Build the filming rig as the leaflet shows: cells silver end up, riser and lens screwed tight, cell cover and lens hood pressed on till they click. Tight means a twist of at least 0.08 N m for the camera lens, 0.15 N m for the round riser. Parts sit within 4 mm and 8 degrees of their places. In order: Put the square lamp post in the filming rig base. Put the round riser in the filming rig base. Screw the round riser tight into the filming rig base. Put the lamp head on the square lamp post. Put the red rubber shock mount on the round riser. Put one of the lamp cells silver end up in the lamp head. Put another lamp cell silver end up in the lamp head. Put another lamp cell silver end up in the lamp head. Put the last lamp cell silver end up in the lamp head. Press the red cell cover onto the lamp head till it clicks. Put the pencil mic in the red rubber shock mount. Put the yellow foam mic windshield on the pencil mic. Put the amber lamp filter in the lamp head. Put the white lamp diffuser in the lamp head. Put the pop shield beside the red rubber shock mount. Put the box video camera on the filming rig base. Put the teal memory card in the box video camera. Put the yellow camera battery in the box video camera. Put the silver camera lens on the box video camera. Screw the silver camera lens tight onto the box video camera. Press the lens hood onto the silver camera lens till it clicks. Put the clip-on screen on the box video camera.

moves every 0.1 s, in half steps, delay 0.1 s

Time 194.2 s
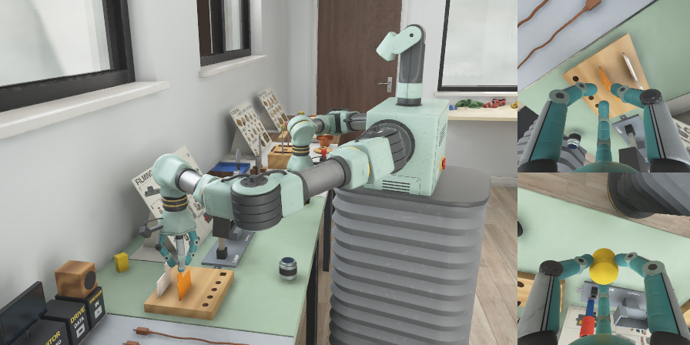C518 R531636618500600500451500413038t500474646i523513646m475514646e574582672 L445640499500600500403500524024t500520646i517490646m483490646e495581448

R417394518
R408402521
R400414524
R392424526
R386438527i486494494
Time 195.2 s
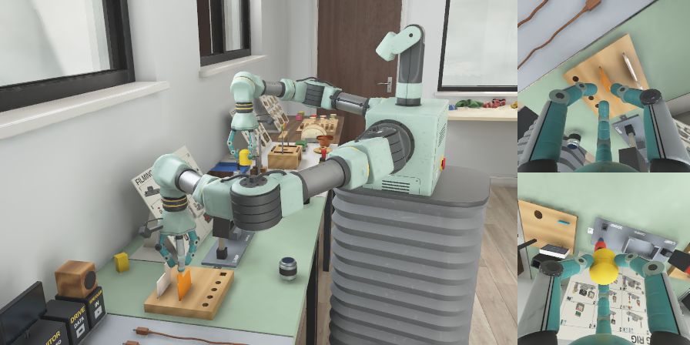C518 R483605628500600499452499412038t500474646i522513646m474515646e549557649 L445640499500600500403500524024t500520646i517490646m483490646e495581448

R485522507
R496514504
R504506502
R504506500
hold
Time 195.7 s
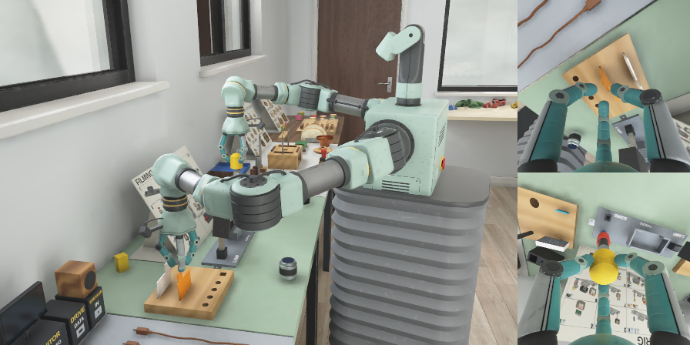C518 R479609629500600500452500412038t500474646i522513646m474515646e548559647 L445640499500600500403500525024t500520646i517490646m483490646e495581448

R504502500
R504500500
hold
R504500502
hold
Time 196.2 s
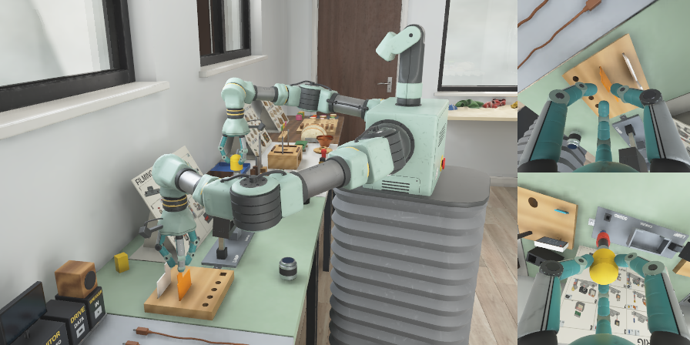C518 R479610629500600500452500412038t500474646i522513646m474515646e548560647 L445640499500600500403500524024t500520646i517490646m483490646e495581448

hold
hold
R504498500
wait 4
R506498499
hold
hold
Ri487492494m515492494
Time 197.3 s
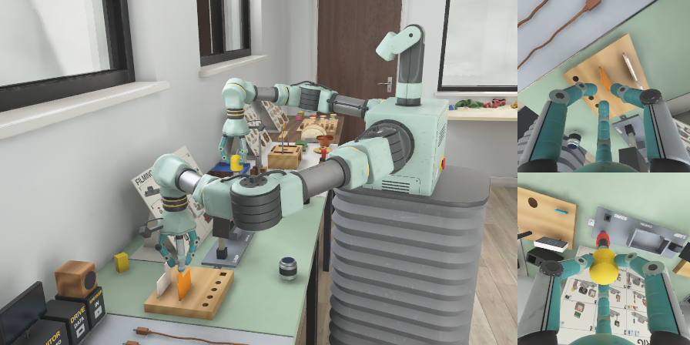C518 R479610628500600500452500412038t500474646i522513646m474515646e548560647 L445640499500600500403500524024t500520646i517490646m483490646e495581448

hold
hold
R504500502
R504504504
hold
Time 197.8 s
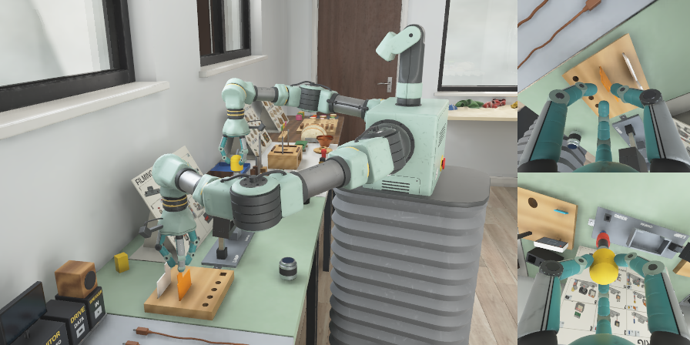C518 R479611629500600500452500412038t500474646i523513646m475515646e548560648 L445640499500600500403500524024t500520646i517490646m483490646e495581448

R506502501
R504502502
R504502502
R504504502
R504504500
